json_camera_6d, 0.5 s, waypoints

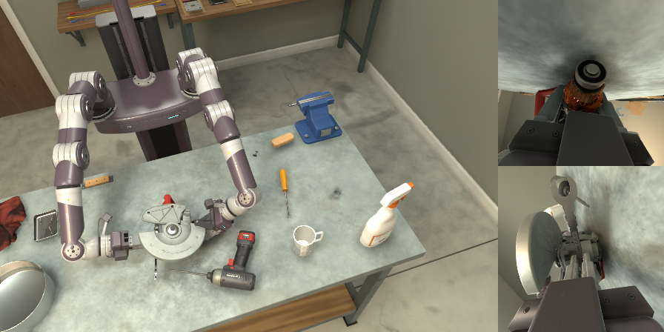R -302 236 1139, 93 -3 36, -28 55 79, 10. L -165 214 1211, -74 53 40, 13 70 -70, 62. Base. Camera 2007, -3 -62 -78
{"right": {"position": [-0.302, 0.236, 1.139], "rotation": [0.223, 0.835, -0.503, -0.281, 0.549, 0.787], "gripper": 0.010}, "left": {"position": [-0.165, 0.214, 1.211], "rotation": [0.654, 0.467, 0.595, 0.131, 0.704, -0.698], "gripper": 0.062}, "base": [0.000, 0.000, 0.000]}

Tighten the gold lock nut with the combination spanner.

{"right": {"position": [-0.316, 0.235, 1.135], "rotation": [0.227, 0.835, -0.501, -0.279, 0.549, 0.788], "gripper": 0.000}, "left": {"position": [-0.165, 0.213, 1.211], "rotation": [0.664, 0.458, 0.591, 0.139, 0.701, -0.700], "gripper": 0.051}, "base": [0.000, 0.000, 0.000]}
